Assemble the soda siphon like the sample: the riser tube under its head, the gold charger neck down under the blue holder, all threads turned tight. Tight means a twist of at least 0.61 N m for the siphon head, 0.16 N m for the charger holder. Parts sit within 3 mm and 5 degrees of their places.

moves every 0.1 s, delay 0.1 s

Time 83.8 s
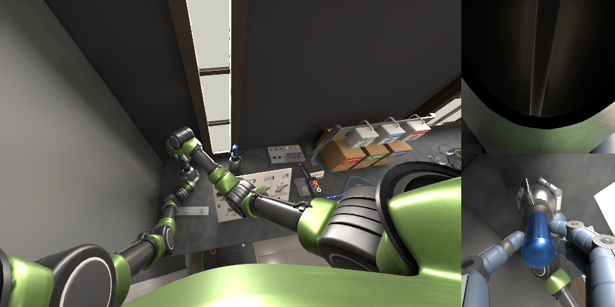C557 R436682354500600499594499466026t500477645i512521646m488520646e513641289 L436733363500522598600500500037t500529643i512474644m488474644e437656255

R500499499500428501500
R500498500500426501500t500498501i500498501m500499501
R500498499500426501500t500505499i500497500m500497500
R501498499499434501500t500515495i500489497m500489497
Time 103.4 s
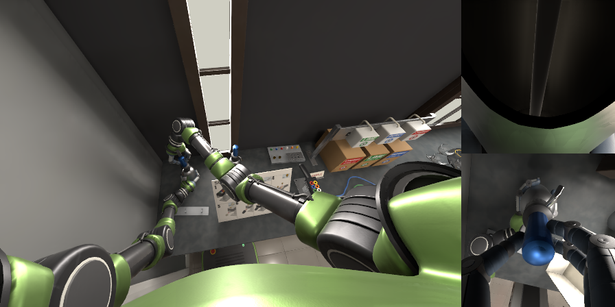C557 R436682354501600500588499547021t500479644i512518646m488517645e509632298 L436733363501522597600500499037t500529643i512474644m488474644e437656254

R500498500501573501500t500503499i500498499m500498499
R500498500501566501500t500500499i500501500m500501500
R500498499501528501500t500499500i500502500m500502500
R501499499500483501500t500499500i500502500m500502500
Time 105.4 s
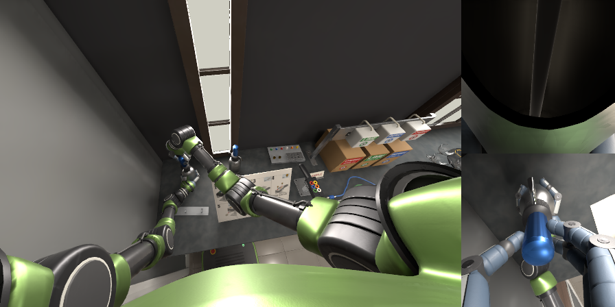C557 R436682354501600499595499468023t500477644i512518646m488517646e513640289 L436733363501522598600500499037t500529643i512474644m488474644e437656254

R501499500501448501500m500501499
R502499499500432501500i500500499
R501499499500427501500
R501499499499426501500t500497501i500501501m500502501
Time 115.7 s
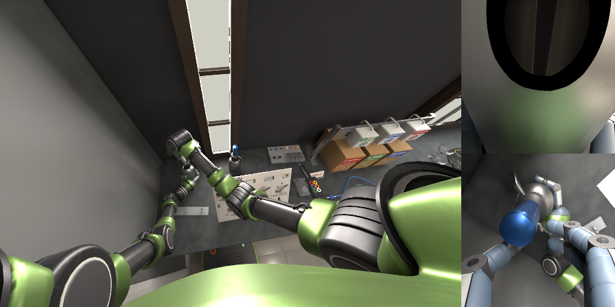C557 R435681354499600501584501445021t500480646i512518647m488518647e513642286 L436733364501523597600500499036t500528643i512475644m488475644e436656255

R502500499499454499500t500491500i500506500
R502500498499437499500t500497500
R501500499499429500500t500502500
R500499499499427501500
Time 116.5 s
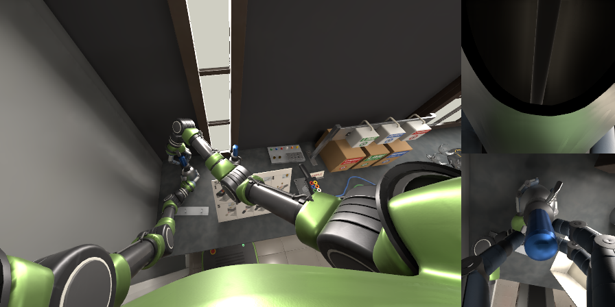C557 R436682354501600500580499559030t500476645i512524647m488522647e507630300 L436733363501521598600500499037t500528643i512475644m488474644e436656255

R500498499500517500500t500508497i500492497m500494498
R501499499500553500500t500515494i500485495m500489496
R502499499500568500500t500517492i500483494m500486495
R502498498500573501500t500517492i500483494
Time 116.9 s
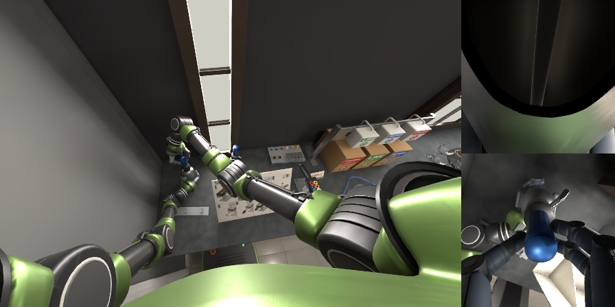C557 R436682354501600500577499564021t500481644i512522646m488517645e507629300 L436733363501521598600499499037t500528643i512475644m488474644e437656254

R501499499501574501500t500515494m500491497
R500498499501574501500m500495498
R500498500501570501500i500482494m500496499
R500498500501551502500t500509497i500484495m500499500
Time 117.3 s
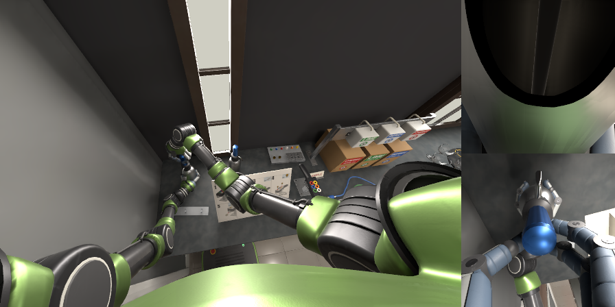C557 R436682354501600500599499487013t500484643i512522646m488508642e512639291 L436733363501522598600501499036t500528643i512475644m488474644e436656255

Rt500509497i500487496
Rt500506499i500491498m500502502
Rt500505499i500494499m500503502
Rt500502500i500495499m500504502
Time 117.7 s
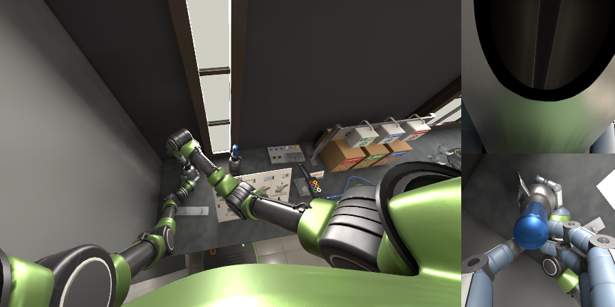C557 R435681354499600500584501446009t500486643i512516645m488507642e513642287 L436733364500523597600502499036t500529643i512475644m488475644e437656254

Ri500496500m500504502
Rt500500501i500498500m500505502
Rt500492501i500506500m500512502
Rt500483502i500514501m500519502
Rt500482501i500517500m500520501
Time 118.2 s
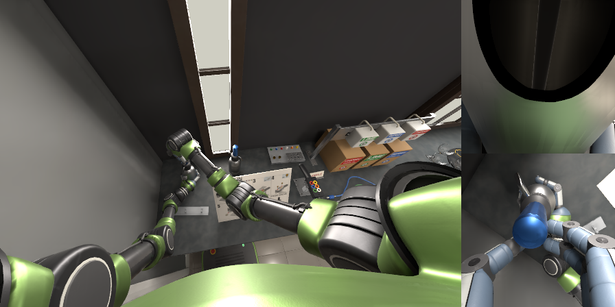C557 R435681354499600501584501445015t500483644i512517646m488514646e513642287 L436733364500523597600501499036t500528643i512475644m488475644e437656254

Rt500484500
Rt500493500i500507500
hold
hold
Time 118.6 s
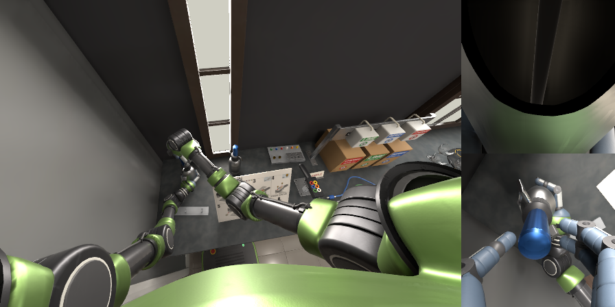C557 R436681354499600500584501445052t500464645i512533646m488533647e513642287 L436733363501522598600500499036t500528643i512475644m488475644e436656255

hold
hold
R501500503500492500500t500501500i500499500m500499500
R502500506500483500500t500508499i500494499m500494499
R502500506500467500500t500503500i500497500m500497500
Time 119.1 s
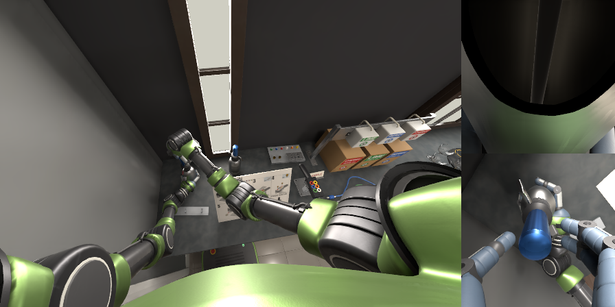C557 R436681354500600500585500447052t500464646i512534647m488534647e513642287 L436733363501521598600500499036t500528643i512475644m488475644e436656255

R502500503500453500500t500505500i500495500m500495500
R502499500500444500500t500504500i500496500m500496500
R501498499500443501500t500508500i500492500m500492500
R501498499500458501500t500512500i500488500m500488500
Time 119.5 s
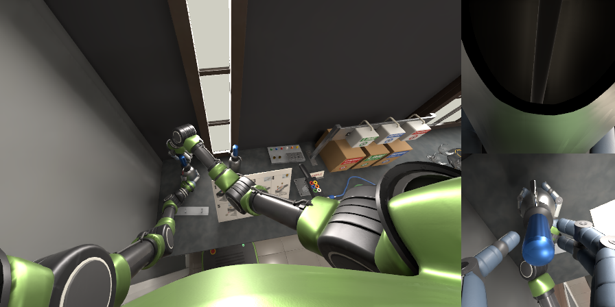C557 R436682356501600500599500489041t500470645i512529646m488529646e512639292 L436733363501521598600500499036t500528643i512475644m488475644e436656255

Rt500511500i500488500m500488500
Rt500505499i500496499m500496499
Rt500512495i500493497m500492497
Rt500523488i500485493m500484493
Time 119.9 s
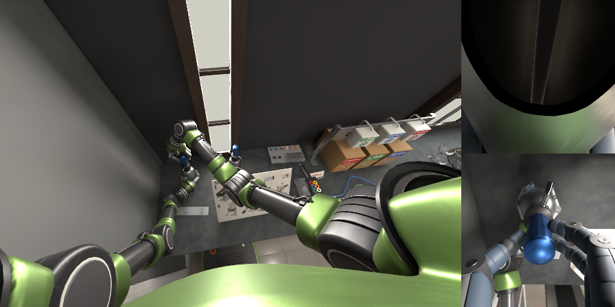C557 R436681356500600500597500525024t500478646i512519647m488520647e511635296 L436733363501522598600500499036t500528643i512475644m488475644e437656254

Rt500526487i500481492m500481492
R500499498500502500500t500527487i500479492m500478491
R500499495500503500500m500477491
R499499493500505500500
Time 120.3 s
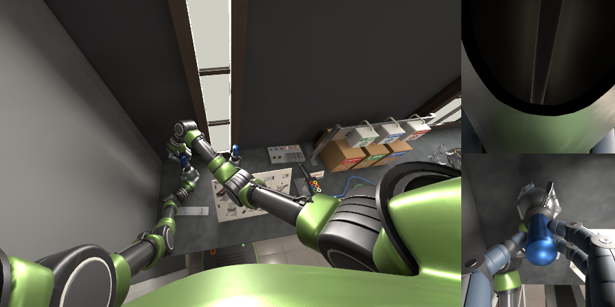C557 R436682356500600500597500525021t500481644i512518646m488520646e511635296 L436733363500522598600500500036t500528643i512475644m488475644e437656254

R499498492500505500500
hold
R500498496
R500498498500501501500 L501502499
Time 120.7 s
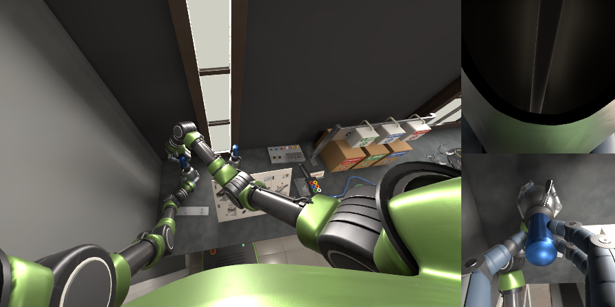C557 R435682354500600500598500520020t500482644i512518646m488520646e511636294 L436733363501521598600500499037t500528643i512475644m488474644e437656254

hold
hold
R501498498
R501498498500506500500
R501498498500515500500
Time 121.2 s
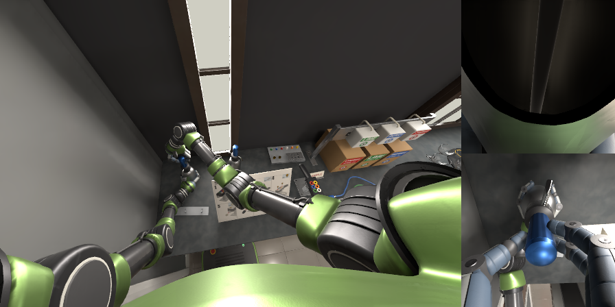C557 R435682354500600500598500519020t500482644i512518646m488520646e511636294 L436733363501521598600499499037t500528643i512475644m488474644e436656255

R501498498500518501500
R501498498500514501500
hold
hold
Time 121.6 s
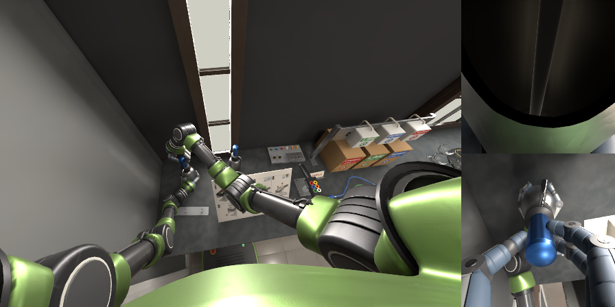C557 R435682354500600500600500505020t500482644i512517645m488520646e512638292 L436733363501521598600499499037t500528643i512475644m488474644e436656255

hold
hold
R500498498499499500500t500513495i500490497m500488496 L501501499t500488497i500505499m500509498
R501498498499496500500t500501500i500499500m500499500 L501500499t500499500i500500501m500501500
R501498498t500499500i500501500m500501500 Lt500501500i500499500m500499500
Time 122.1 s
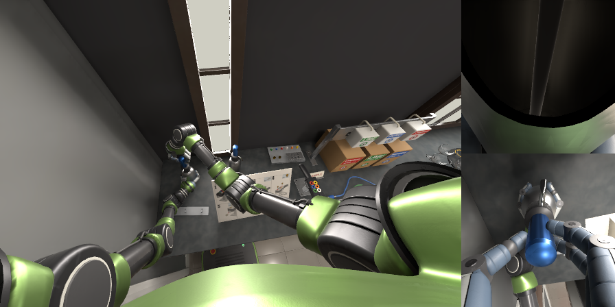C557 R435682354500600500600500503020t500481644i512517646m488520646e512638292 L436733362501521598600499499037t500529643i512475644m488474644e436656255

R501497498t500497500i500502500m500502500 Lt500502500i500498500m500498500
R501489498t500497500i500503500m500503500 Lt500502500i500497500m500497500
R502479498t500492500i500509500m500508500 Lt500507501i500491501m500490501
R504468497501500501500t500485501i500517500m500513500 Lt500518502i500479502m500479501
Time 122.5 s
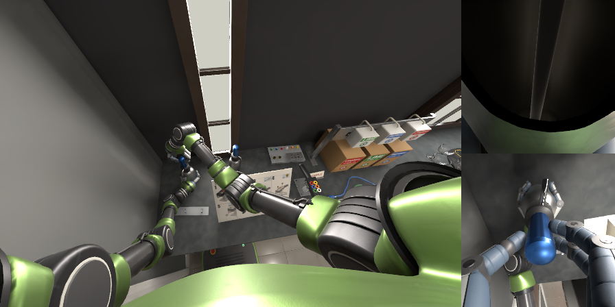C557 R435681354500600500600500507027t500478644i512521646m488523647e512638292 L436733362501522598600499499045t500533643i512471644m488471645e437656254

R508463494503500501500 Lt500529501i500469501m500473501
R521464483506500503500i500509500 Lt500529500i500468500m500472500
R534468472509500506500 Lt500524501i500472500m500474500
R544473463512499510500 L501498499t500513501i500484500m500484500
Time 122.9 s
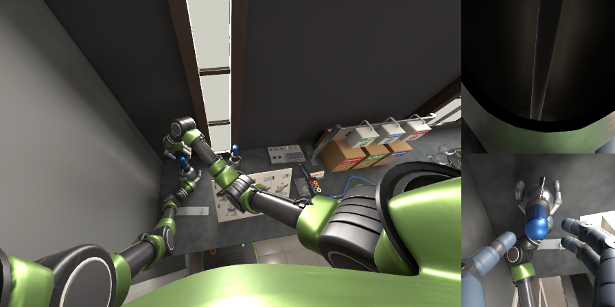C557 R437670352499600502600501507054t500464645i512536646m488535647e513639291 L436733362501523597600500500098t500559645i512443646m488445647e437656253

R546476462513499514500 L501498497t500509500i500492500m500490500
R541480466513499517500 L501496486m500496500
R533484473511500517500 L501495473
R521490483507500513500 L501493459m500499500
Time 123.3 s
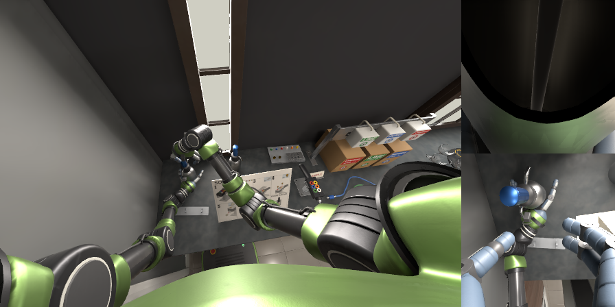C557 R450662341485597516599514508055t500463645i512536646m488536647e527651277 L436733362501523597600500499126t500575646i512426646m488427647e437656252

L501492451
L500491451
L500490454
L500488454
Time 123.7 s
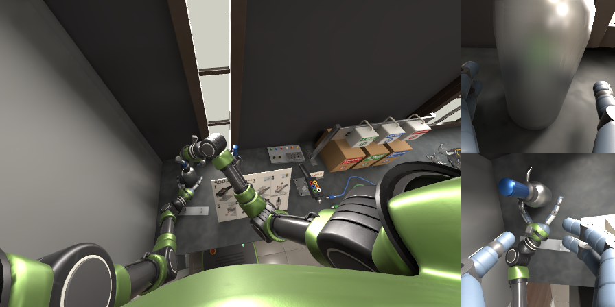C557 R454659338474594523596525510055t500463645i512536646m488536647e535655271 L436731348501523597600500499126t500576645i512426646m488426646e442659236

R501499500 L501486452
L502486454
L502488461
L501492475
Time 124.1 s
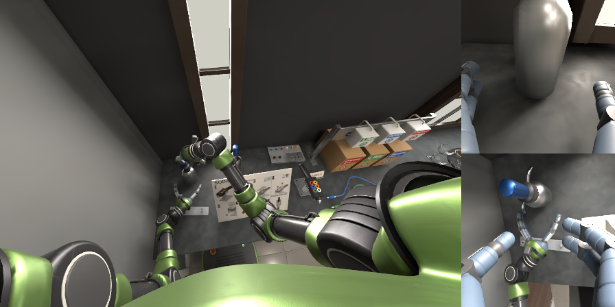C557 R455659338474594522597524510055t500463645i512536646m488536647e535655270 L436727333501523597600500499126t500576645i512426646m488426646e450658221

hold
hold
hold
hold
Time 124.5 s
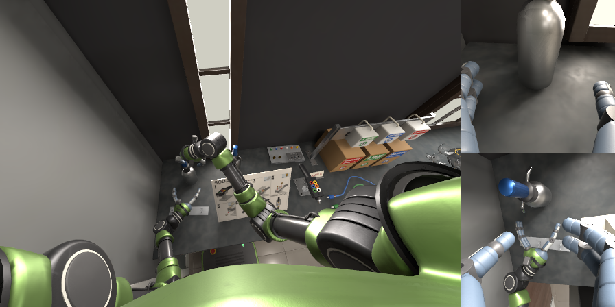C557 R455659338474594522596524510055t500463645i512536646m488536647e535655271 L436725327501523597600500499126t500576645i512426646m488426646e454657217

L501499499
hold
hold
R501500497 L502499498
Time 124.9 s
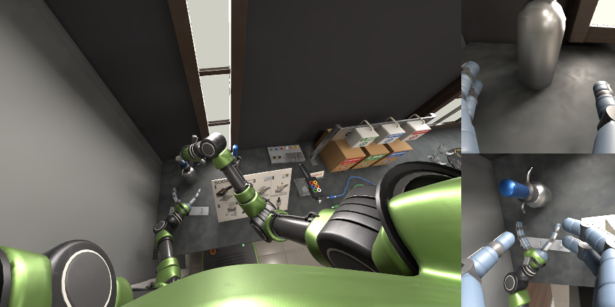C557 R455659338474594522597524510055t500463645i512536646m488536647e535655271 L436725327500523597600500500126t500576645i512426646m488426646e454657216

hold
L501499498
hold
hold
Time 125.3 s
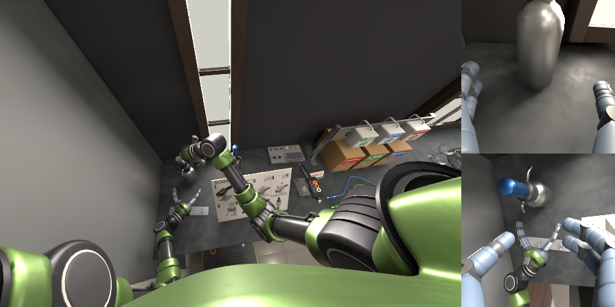C557 R455659337474594522596524510055t500463645i512536646m488536647e535655270 L436725327500523597600500500126t500576645i512426646m488426646e454657216

R501499499
hold
hold
hold
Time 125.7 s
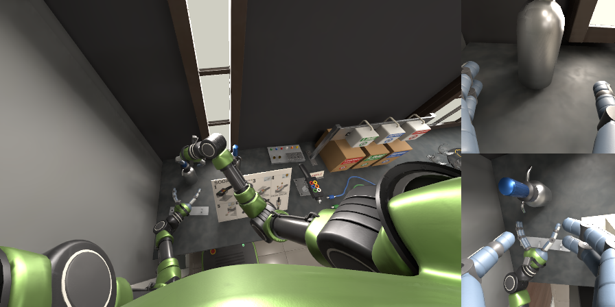C557 R455659337474594522596524510055t500463645i512536646m488536647e535655270 L436725326500523597600500500126t500576645i512426646m488426646e454657216

hold
hold
hold
hold
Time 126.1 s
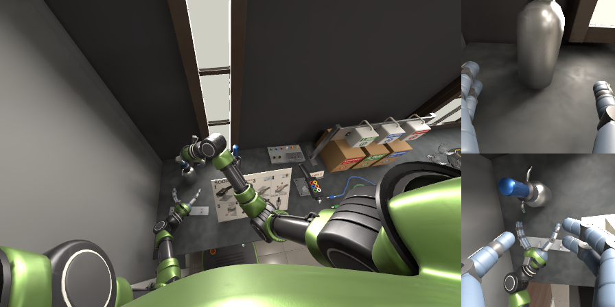C557 R455659337474594522596524510055t500463645i512536646m488536647e535655270 L436725326500523597600500500126t500576645i512426646m488426646e454657216

done
